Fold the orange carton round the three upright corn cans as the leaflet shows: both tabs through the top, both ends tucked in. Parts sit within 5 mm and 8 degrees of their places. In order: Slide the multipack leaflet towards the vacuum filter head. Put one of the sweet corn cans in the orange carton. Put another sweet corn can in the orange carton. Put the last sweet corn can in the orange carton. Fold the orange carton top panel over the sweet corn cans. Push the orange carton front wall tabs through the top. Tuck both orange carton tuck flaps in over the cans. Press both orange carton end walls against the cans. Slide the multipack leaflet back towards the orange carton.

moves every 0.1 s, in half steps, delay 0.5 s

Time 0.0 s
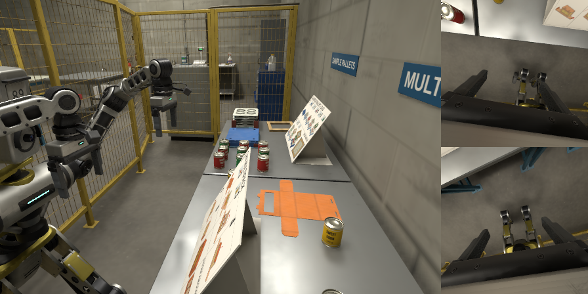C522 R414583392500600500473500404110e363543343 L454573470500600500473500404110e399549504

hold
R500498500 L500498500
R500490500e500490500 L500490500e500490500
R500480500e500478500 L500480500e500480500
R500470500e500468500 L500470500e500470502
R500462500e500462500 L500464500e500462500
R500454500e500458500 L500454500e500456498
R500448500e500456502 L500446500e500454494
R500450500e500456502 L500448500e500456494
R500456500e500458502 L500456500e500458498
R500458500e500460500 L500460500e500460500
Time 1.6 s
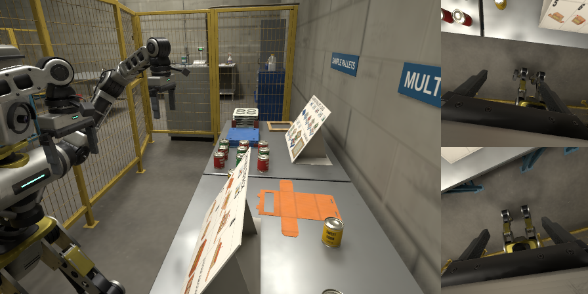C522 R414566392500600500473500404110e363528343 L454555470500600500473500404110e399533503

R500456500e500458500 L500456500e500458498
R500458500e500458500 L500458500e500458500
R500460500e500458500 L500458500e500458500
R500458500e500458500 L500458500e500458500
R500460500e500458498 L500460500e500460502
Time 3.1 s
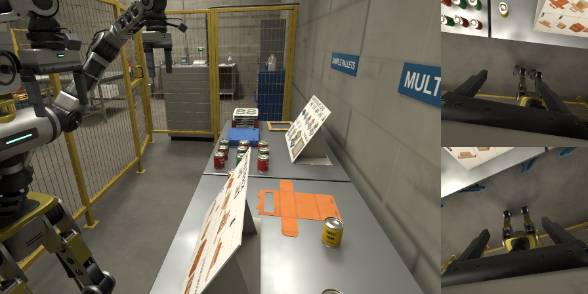C522 R414532392500600500473500404110e363494343 L454522470500600500473500404110e399499503

L500496500
hold
hold
hold
L500498502
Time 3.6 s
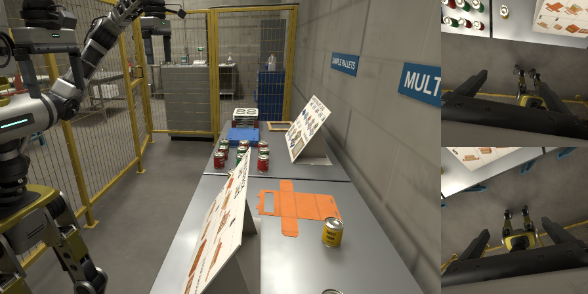C522 R414523392500600500473500404110e363484343 L454513470500600500473500404110e399489504

L504498510498500498500
L507498524496498496500
L513496542492498492500e483502526
L517494562488498488500e473504535
L520496581486496484500e469510545
L522502597486496482500e465518553
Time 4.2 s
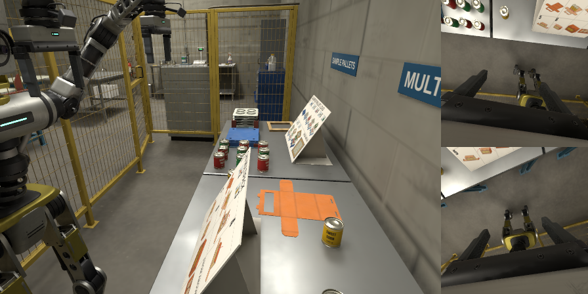C522 R414523392500600500473500404110e363484343 L454513470500600500473500404110e399489504

L523508611484498480500e463524561
L521518621483498478500e458532565
L521530631483498476500e456542567
L519546632483500476500e460554567
L519566628485502476500e464564567
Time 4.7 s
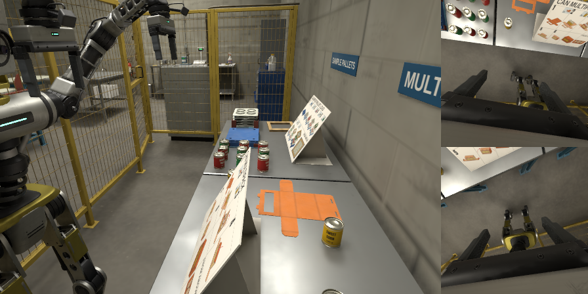C522 R414523392500600500473500404110e363484343 L459512486511599491475494403110e394491512

L521584619487504476500e469574561
L524600603489508476500e477580553
L526614583491510476500e485586548
L533622559493514478500e495584536
L539626533494516480500e505586526
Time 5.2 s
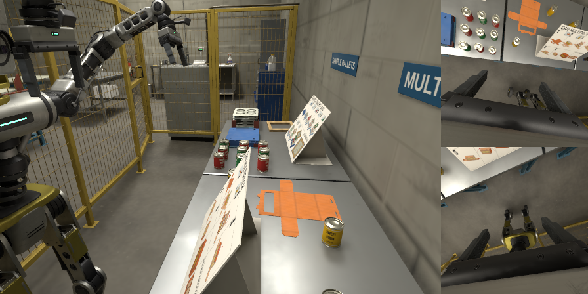C522 R414523392500600500473500404110e363483343 L464520519532591475473483405110e383501529

L542626509496518480500e512582518
L546620487500520480500e520578510
L547608469502522482500e528570503
L547594455504522482500e530558499
L543582449504520484500e530550493
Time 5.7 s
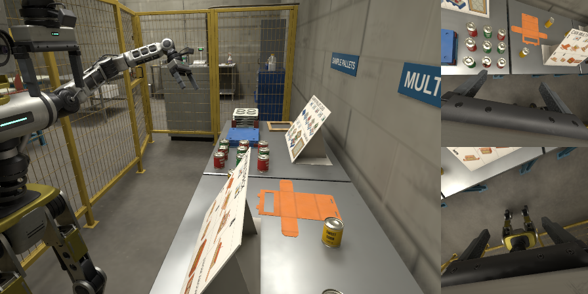C522 R413523392500600500473500404110e363484343 L471550542547579462460481410110e378523543

L539566447504520486500e530546493
L533552449504518488500e528536491
L529538455504514488500e522524491
L521528464504510492500e516514492
L511516478502508494500
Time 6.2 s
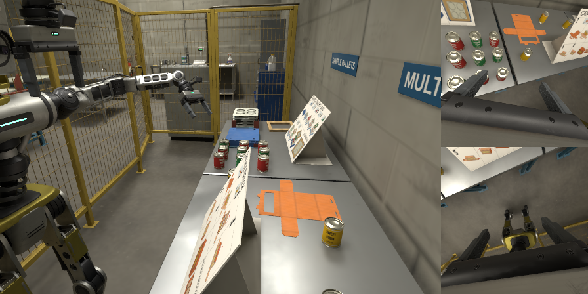C522 R414523392500600500473500404110e363484343 L484579535552571452440490420110e384543545

L504506490
hold
L500500500
hold
hold
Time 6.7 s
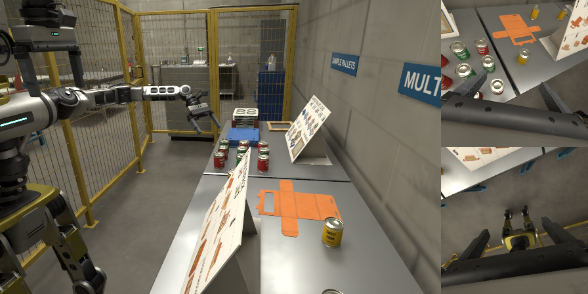C522 R414523392500600500473500404110e363483343 L491591523552568448429499429110e391552542

B500500505
B500500519
L500500502 B500500537
L498500506 B500500552
R500500504 B500500561
B500500564
B500500561
B500500552
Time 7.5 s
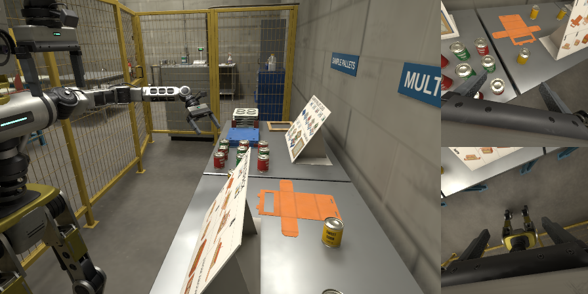C522 R414523394500600500475500403110e365483343 L489591526553567448430500429110e389552543

B500500538
R501500498 B500500520
L503500497 B503500505
R501500496 B511500499
B522500499
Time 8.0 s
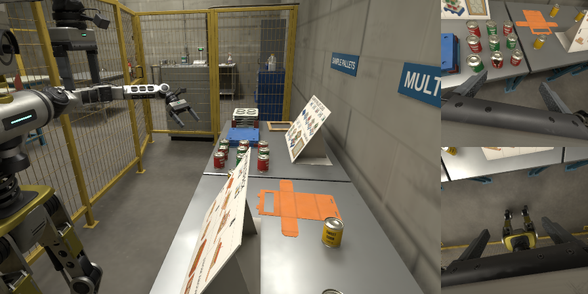C522 R419523412500600500497500400110e382483352 L463591558563567461447500415110e362552552

L504502499 B533500500
B543500500
B551500501
B558500501
B563500500
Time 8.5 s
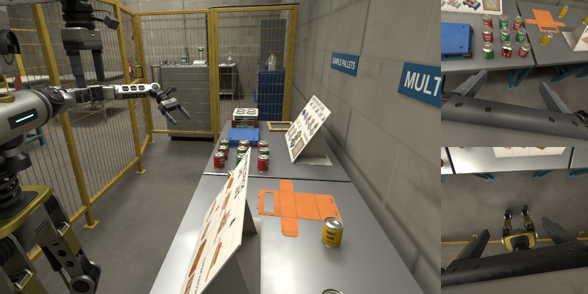C522 R421523418500600500504500400110e389483356 L455591566566567465453500412110e354552554

B566500500
B567500501
B566500501
B564500500
B559500500
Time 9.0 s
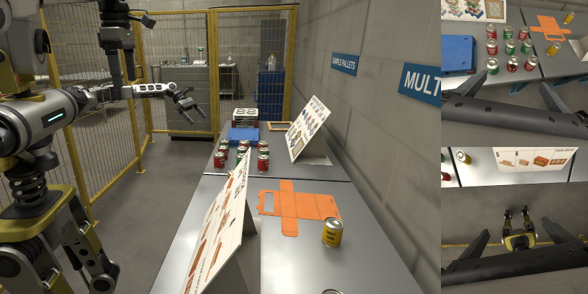C522 R445523419500600500504500400110e413483356 L479591567566567465453500411110e378552555

B553500500
B546500500
B537500500
B527500501
B516500501
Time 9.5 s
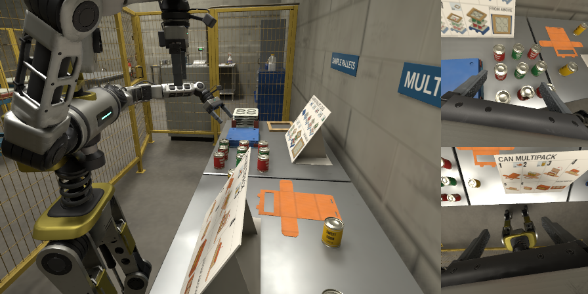C522 R481523421500600500504500400110e448483358 L515591569565567466454500411110e414552557

hold
hold
B500500500
E497512
E490538
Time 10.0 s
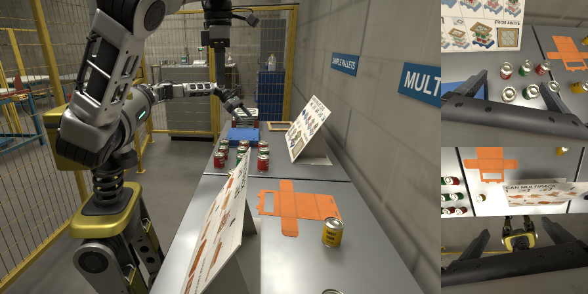C522 R504523422500600500504500400110e471483359 L538591570565567466454500411110e436552558

E481572
E473601
E469615
E471610
E477586
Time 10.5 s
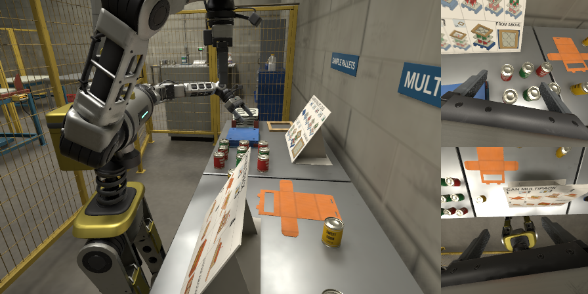C522 R505523422500600500504500400110e473483359 L539591570566567466454500411110e438552558

hold
hold
hold
hold
hold
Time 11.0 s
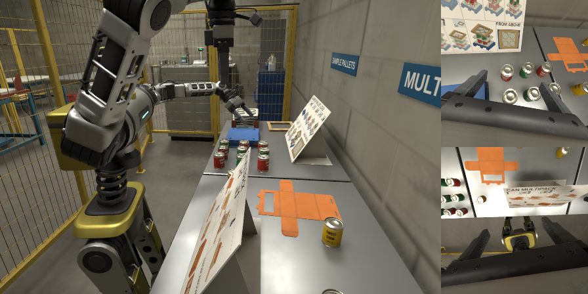C522 R506523422500600500504500400110e473483359 L539591570566567466454500411110e438552558

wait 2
R507516481495520505460
R514532462490542511460
R523548443487556516460
R529558434485562518475e509512479
R533566424485568518500e512514478
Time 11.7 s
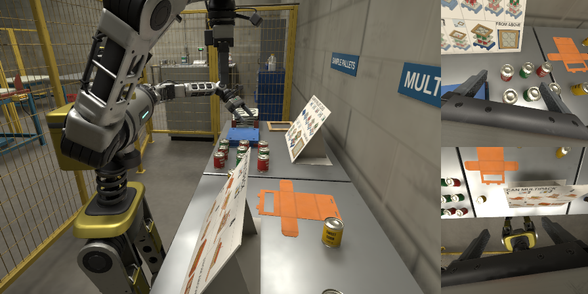C522 R505523422500600500504500400110e473483359 L539591570566567466454500411110e438552558

R533568422483574518500e514518476
R533570422483576519500e529532468
R533570422483576519500e536544463
R533568422481576519500e539552458
R532566428481574519500e537556457
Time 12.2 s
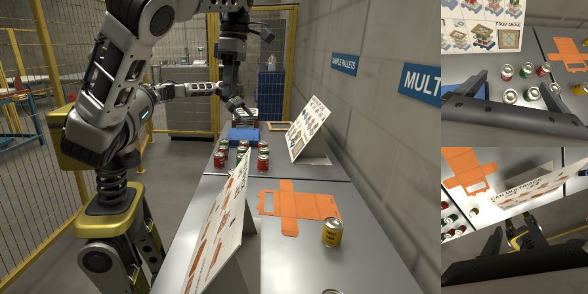C522 R510532411488599493467490406049e475486356 L539591570566567466454500411110e438552558

R526562437483570518500e531554460
R521558447485566518500e523554461
R510550463485560516500e516548466
R500544478488550512500e509540469
R493532491493530507500e502526476
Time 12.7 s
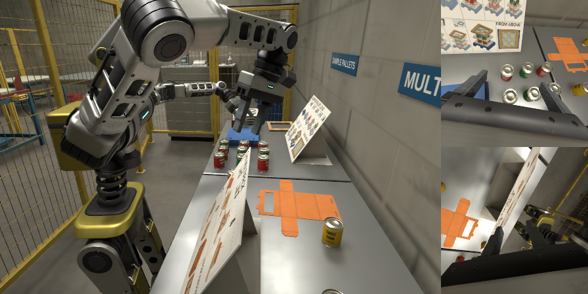C522 R519551390465594494419467452049e483495347 L539591570566567466454500411110e438552558

R490520498
R494510501
hold
hold
hold
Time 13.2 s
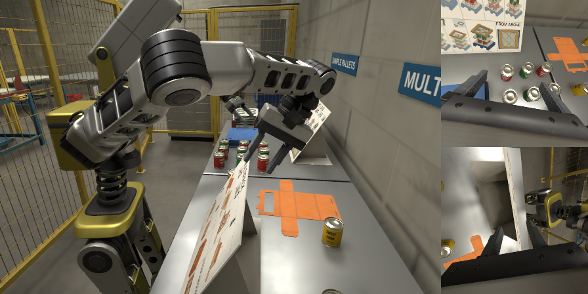C522 R523566378451587507413451509049e489509337 L539591570566567466454500411110e438552558

R492516509e503512492
R483536516e504524487
R477546515500502500500e503524484
R476546510
R479540507e501520484
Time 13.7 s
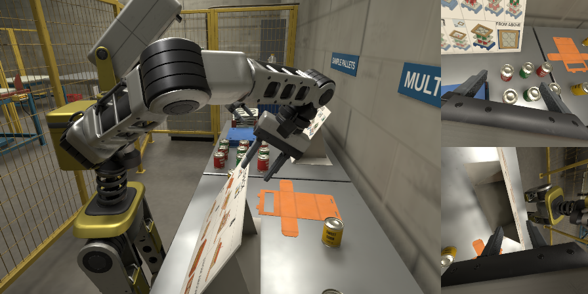C522 R522569377450586508415450513049e489510335 L539591570566567466454500411110e438552558

R483532503e501526482
R492516501e500518488
hold
hold
R500500500500500500460
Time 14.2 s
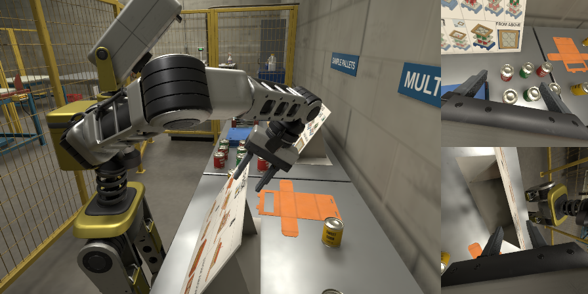C522 R517578380451587508415450514049e489515332 L539591570566567466454500411110e438552558

R500500500500500500460
R500500500500500500460
hold
hold
hold
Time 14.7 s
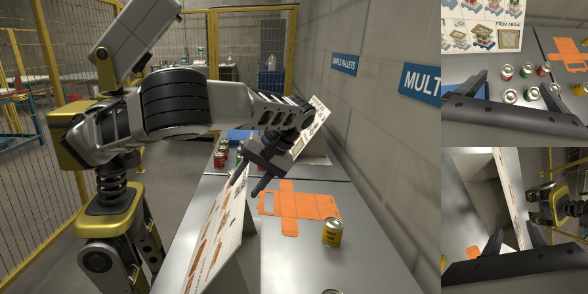C522 R515581381451587508415450514049e489518330 L539591570566567466454500411110e438552558

R500488490
R498476475500498500500
R494478450500486500500
R493488428500474500500
R494496414500464502500
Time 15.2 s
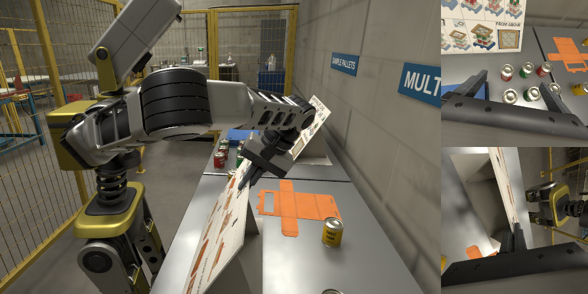C522 R515581381451587508414450514003e489518330 L539591570566567466454500411110e438552558

R494498412500458502500
R494498412500456502500e476504476
R494498412500456502500e474504475
R494498412500456502500e470508471
R494500414500456502500e468510471
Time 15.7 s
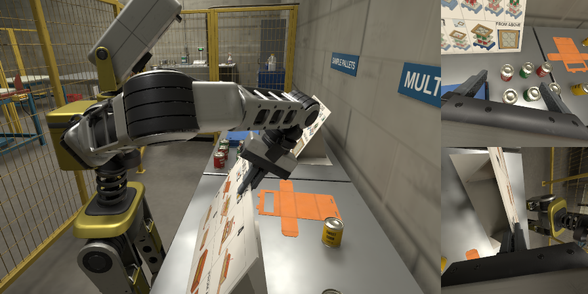C522 R514578368451587501413451502003e485518325 L539591570566567466454500411110e438552558

R496502422500462500500
R496506437500468502500
R498512461500482502500
R498520486500494502540
R500514498500500500540
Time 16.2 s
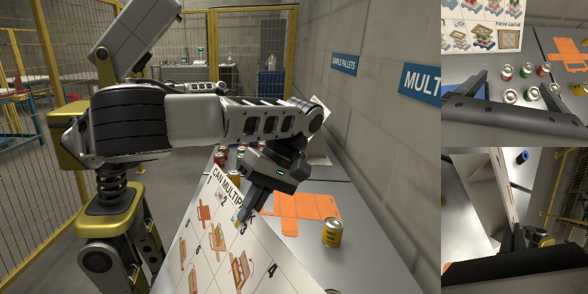C522 R513578344454587481420451467003e478521317 L539591570566567466454500411110e438552558

R500504500498500500538
hold
hold
hold
hold
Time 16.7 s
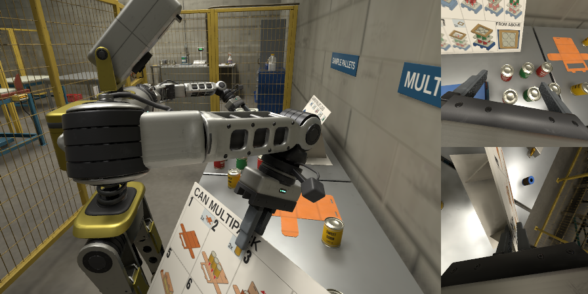C522 R512581333459587473428450451026e473524312 L539591570566567466454500411110e438552558

hold
L500500498
L504504490500502502500
L508512475497504504500
L513520456497508506500
L516528436495512507500e519508497
L520530416494514509500e525508496
L521532398496518512500e531508495
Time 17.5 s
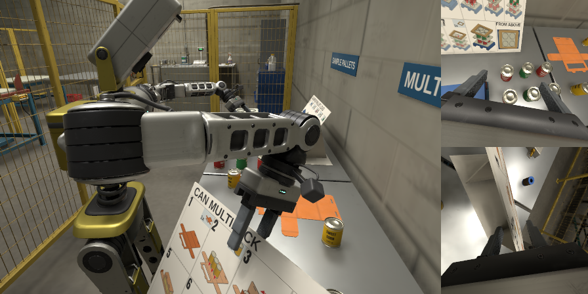C522 R512581333459587472428450452049e473524312 L539591570565567466454500411110e438552558

L519536382497522516500e538514490
L517532369497524516500e542508489
L509530360501526516500e545502487
L501524354506528515500e553498484
L492522351508530515500e558490481
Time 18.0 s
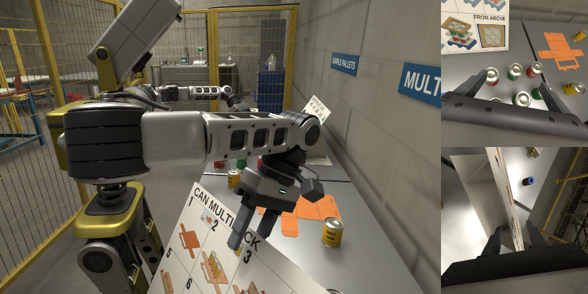C522 R512581333459587472428450452049e473524312 L543598553557570457445493417110e442554557

L481520357512532516500e556486479
L469518367516532515500e556476477
L458516382520532513500e553468476
L453516401525530510500e551462474
Re498496500 L448516423529526509500e547456471
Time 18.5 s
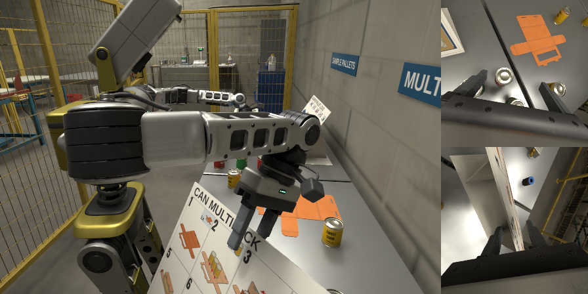C522 R512581333459587472428450452049e473524312 L546606517534578447429485432110e454556554

Re498498500 L444516444531524507500e541450470
L445516465531522507500e537448470
L448514481530518505500e529448472
L454512497530514503500e523448473
L458508507528510503500e516450476
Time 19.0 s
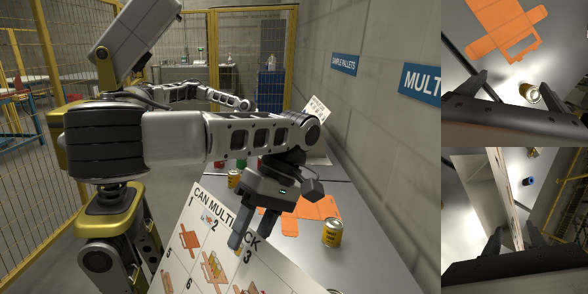C522 R512581333459587472428450452049e473524312 L536611485510590457414486451110e469549547

L465506515524508502500e512456478
L471504518520506501500e507462483
L477502519518504501500e507468483
L485502516514504500500e504476488
L491502509e501486492
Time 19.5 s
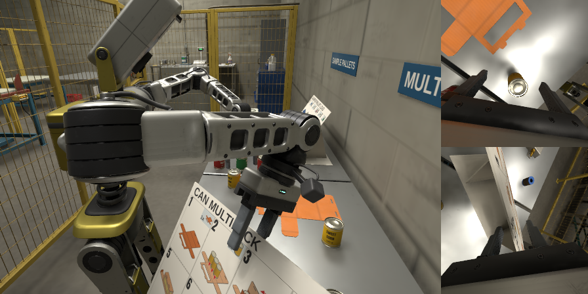C522 R512581333459587472428450452049e473524312 L522614479501599483407495464110e478535540

L495500503502500500500e501494496
L498500502502500500500e500498500
hold
hold
R509480508 L500488498500500500478
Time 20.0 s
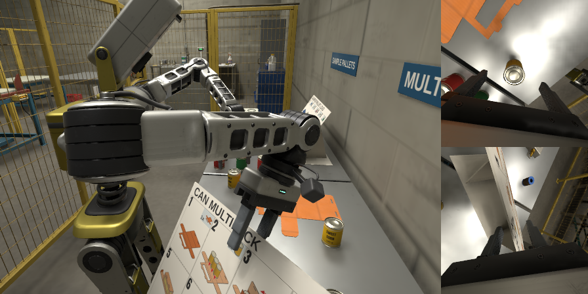C522 R512581333459587472428450452049e473524312 L516615483500600499405500468110e480526535

R520458513 L502480498e492504509
R530442515 L502494500e496514510
R531438509e520464530 L500514502e501520506
R528446492e510462526 L500516500
R522460477e501468518
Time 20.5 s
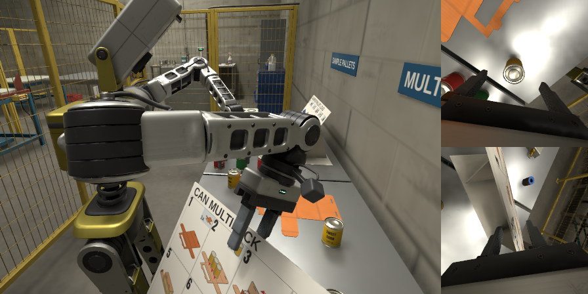C522 R513581333459587472428450452049e473524312 L516615483500600500405500468110e480525535

R514474474e498478512
R509486479e499488506
R504494488500500500500e500494502
hold
hold
